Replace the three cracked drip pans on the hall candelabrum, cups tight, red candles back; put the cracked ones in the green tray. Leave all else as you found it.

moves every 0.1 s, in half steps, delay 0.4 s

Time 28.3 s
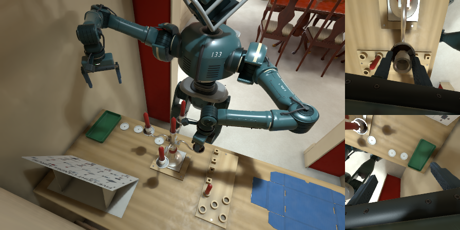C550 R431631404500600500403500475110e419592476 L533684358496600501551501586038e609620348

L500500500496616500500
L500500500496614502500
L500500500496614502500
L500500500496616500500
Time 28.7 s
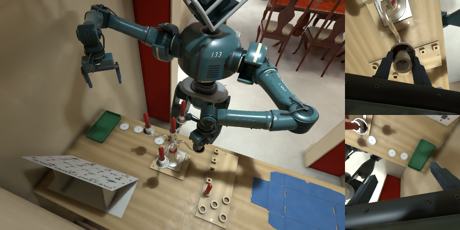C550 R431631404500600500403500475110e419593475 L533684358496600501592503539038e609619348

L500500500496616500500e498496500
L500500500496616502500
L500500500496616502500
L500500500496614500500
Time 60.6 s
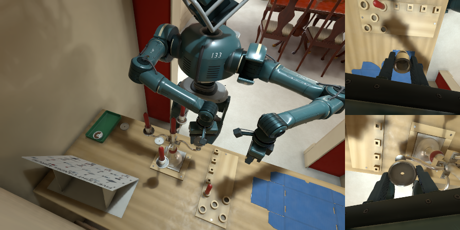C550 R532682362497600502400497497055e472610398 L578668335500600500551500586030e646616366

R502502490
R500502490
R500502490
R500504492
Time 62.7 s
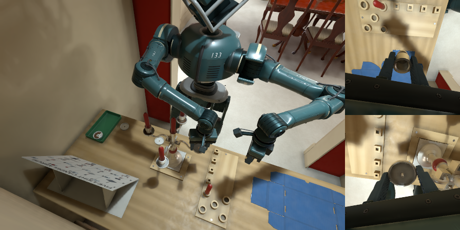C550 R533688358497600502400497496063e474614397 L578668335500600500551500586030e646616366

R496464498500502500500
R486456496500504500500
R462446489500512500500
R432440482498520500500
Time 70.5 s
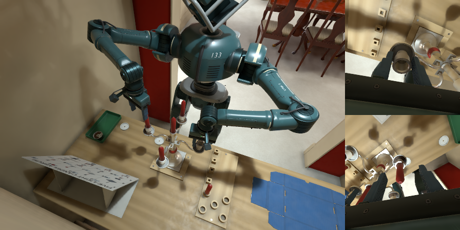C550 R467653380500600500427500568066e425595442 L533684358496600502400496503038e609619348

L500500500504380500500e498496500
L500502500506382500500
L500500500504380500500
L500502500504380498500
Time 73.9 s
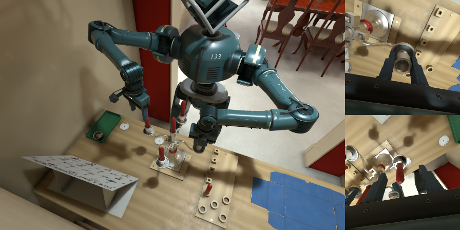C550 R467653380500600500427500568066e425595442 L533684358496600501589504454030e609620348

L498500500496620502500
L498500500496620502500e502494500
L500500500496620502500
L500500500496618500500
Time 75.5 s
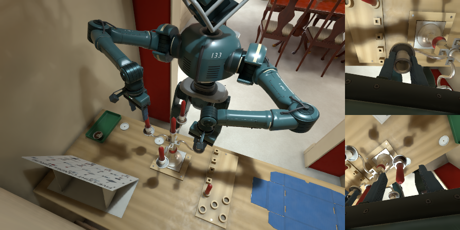C550 R467653380500600500427500568066e425594442 L533684358496600502430496571030e609619348

L500500500500456500500e500496500
L500500500502406498500
L500500502504384498500
L500500500506380500500e502498500
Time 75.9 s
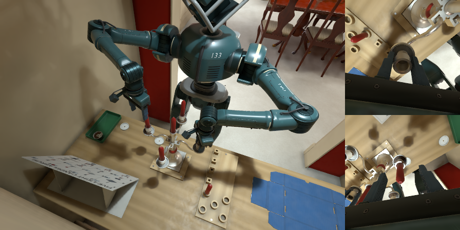C550 R467653380500600500427500568066e425594442 L533684358496600502487498599038e609619348

L500500500504378500500
L500500500504380500500
L500502502504380500500e500500502
L500500500504380500500
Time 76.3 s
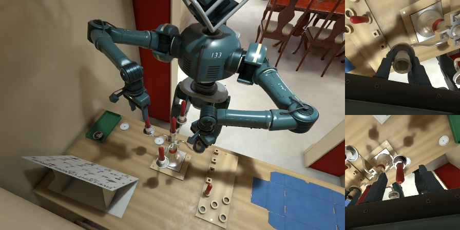C550 R467653380500600500427500568066e425594441 L533684358497600501430497571038e609619348

L500500500506380498500
L500496498506380500500
L500500500504380500500
L500502500504382498500e500496498
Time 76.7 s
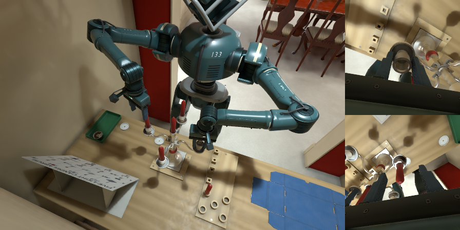C550 R467653380500600500427500568066e425596442 L533684358496600501400496492038e609619348

L500502500504380498500
L500500500504380500500
L500502502504380500500e502502502
L500498500504380500500
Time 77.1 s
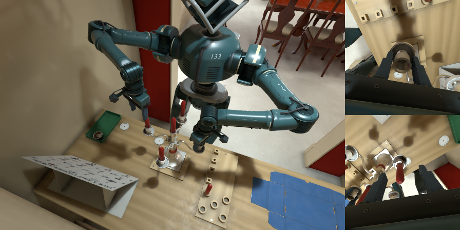C550 R467653380500600500427500568066e425594442 L533684358496600501441499419038e609619348

L500498500504380498500
L500498500504382498500
L500502500504380500500e496496500
L500500500504380500500
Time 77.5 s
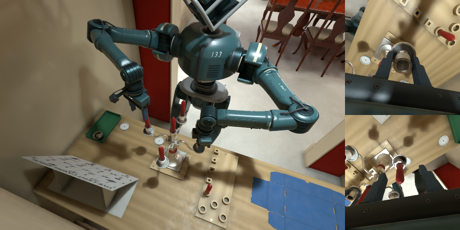C550 R467653380500600500427500568066e425596442 L533684358496600501523502403038e609619348

L500500500504380500500
L500502500506380498500
L500500500506380498500
L500500500504380500500e502496500
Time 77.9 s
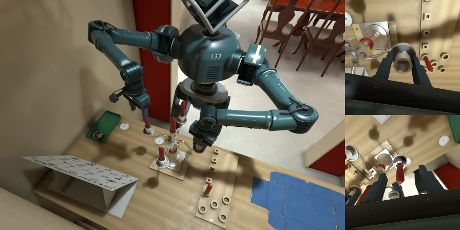C550 R467652380500600500427500568066e425595442 L533684358496600501589504455038e609619348

L500500500504382500500
L500500500504388498483
L500500500504426498500
L500500500500472500500
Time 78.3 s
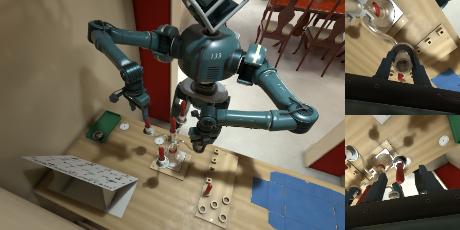C550 R467653380500600500427500568066e425595442 L533684358496600502592502539038e609620348

hold
L500500500500500500500
hold
hold
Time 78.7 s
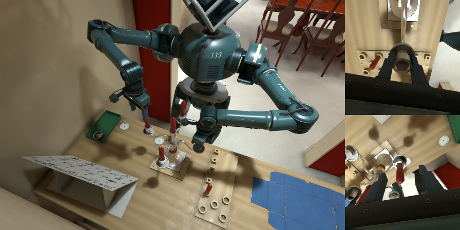C550 R467653380500600500427500568066e425594442 L533684358497600502551500586031e609620348

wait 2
L500500500498548500500
L500500500496596500500
L500500500496618500500e498494500
L500500500496620502500
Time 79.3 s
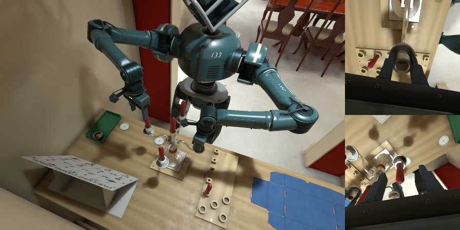C550 R467653380500600500427500568066e425594442 L533684358496600502550501586030e609620348

L500500500496620502500
L500500500496620502500
L500500500496622502500e500496500
L500500500496620502500
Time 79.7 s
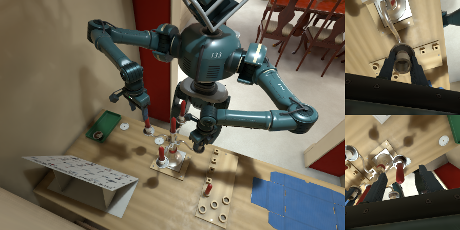C550 R467653380500600500427500568066e425595442 L533684358497600502592503539030e609619348

L500500500496618502500
L500500500496620502500
L498500500494622502500
L498500500496620502500
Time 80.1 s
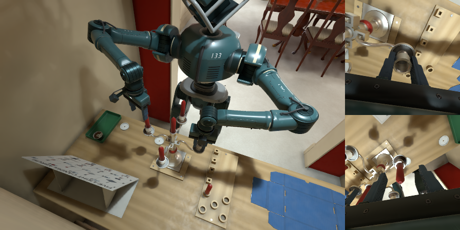C550 R467652380500600500427500568066e425594441 L533684358497600502589504454030e609619348

L498500502496618502500e500494500
L498500502496620502500
L498500502496620502500
L498500502496622502500
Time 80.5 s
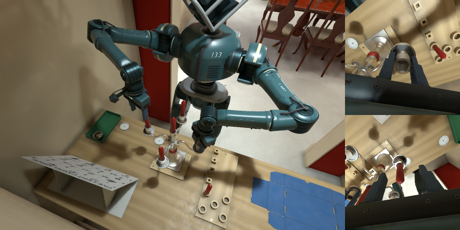C550 R467653380500600500427500568066e425594441 L533684358496600501523502403030e609620348

L498500500496622502500
L498500500496620502500
L498500500496620502500
L498500502496620502500e500494500
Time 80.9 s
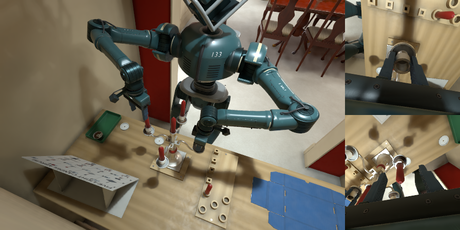C550 R467653380500600500427500568066e425594441 L533684358496600501441499419030e609619348

Re500506502 L498500502496620502500
L498500500496620500500
L500500500496620502500e502500500
Re500498500 L500500500496618502500
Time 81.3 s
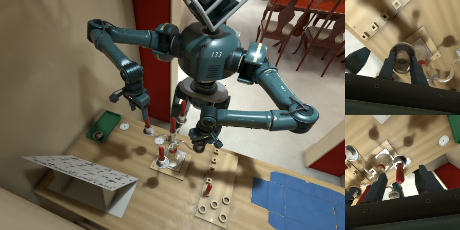C550 R467653380500600500427500568066e425594441 L533684358496600501400496493030e609619348

L500500500496618502500e502496500
Re500508502 L500500502496612502510
L500498500496572500508e498492500
L502500500500522500500
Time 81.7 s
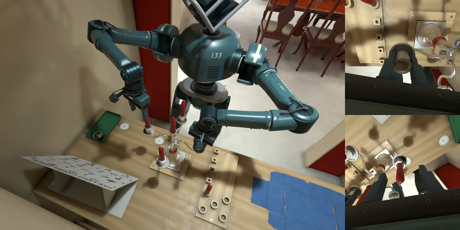C550 R466652380500600500427500568066e425594441 L533684358497600501430497572030e609619348

L500498498502460500500
L500502500504410498500
L500500500504386498500
L500500500504386500500e502500500
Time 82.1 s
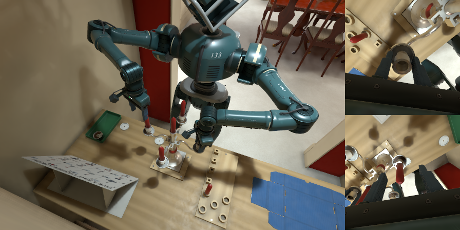C550 R467653380500600500427500568066e425594442 L533684358496600501487498599038e609618348

L500500500504386500500
L500500500504384500500
L500500500504386498500e502496500
L500500500504386500500
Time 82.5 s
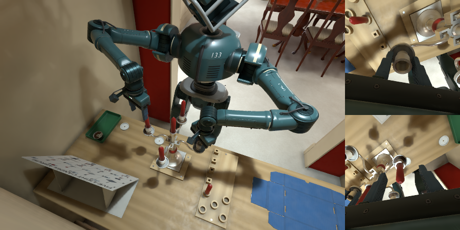C550 R467653380500600500427500568066e425594441 L533684358497600501431497573038e609619348

L500500500504386500500
L500498500504386500500
L500500500504384498500e496494500
L500500500504384498500
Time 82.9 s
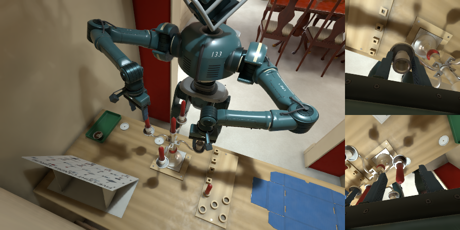C550 R467653380500600500427500568066e425595442 L533684358497600501400497499038e609619348

L500500500504386500500
L500498500504386500500
L500500500504384500500
L500500500504384500500
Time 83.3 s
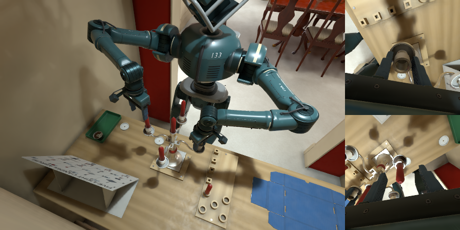C550 R467653380500600500427500568066e425595442 L533684358497600501433499425038e608619348

L500502500504384500500e500498500
L500500500504386500500
L500500500504386498500
L500502500504392498483
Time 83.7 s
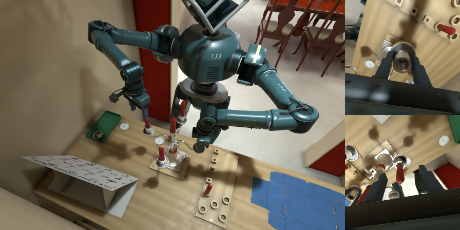C550 R467652380500600500427500568066e425595442 L533684358496600501510502401038e609620348

L500500500502430500500
hold
L500500502500496500500
hold
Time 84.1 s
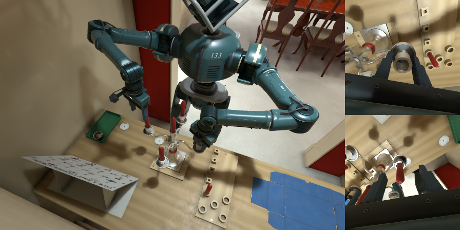C550 R467653380500600500427500568066e425595442 L533684358497600501580504440038e609620348

hold
hold
hold
L500500500500546500500e500492500
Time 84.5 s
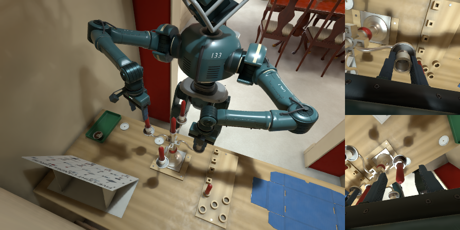C550 R467653380500600500427500568066e425595442 L533684358496600501591504458030e609620348

L500500500498590500500
L500500500496610500500
L500500500496614502500
L500500500496614500500
L502500500496612500500
L502500500496614500500e502494500
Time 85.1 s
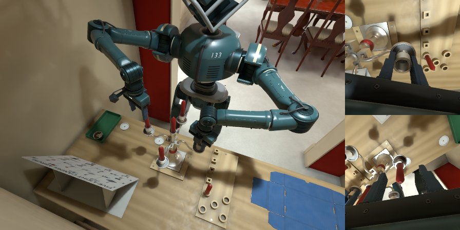C550 R467653380500600500427500568066e425594442 L533684358496600501559503419030e609619348

L502500500496614500500
L502500500496612500500
L502500498496614500500
L502500498496612500500
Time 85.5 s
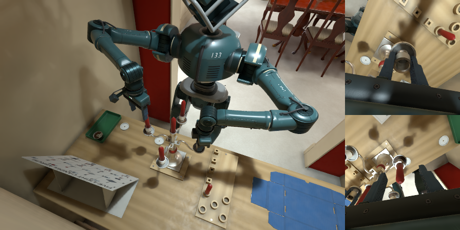C550 R466653380500600500427500568066e425594442 L533684358496600502481501402030e609619348

L502500498496608500500
L502500500496584500500e500492500
L500500500496560500500
L500498500498548500500
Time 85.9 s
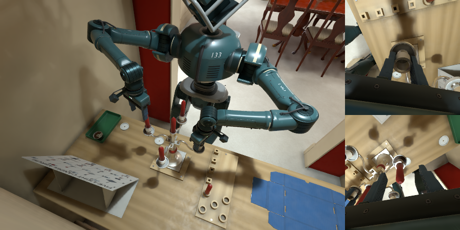C550 R466653380500600500427500568066e425594442 L533684358496600502415498447030e609620348

L500498500498544500500
L500500500498542500500
L500500500498544500500
L500500502500544500500
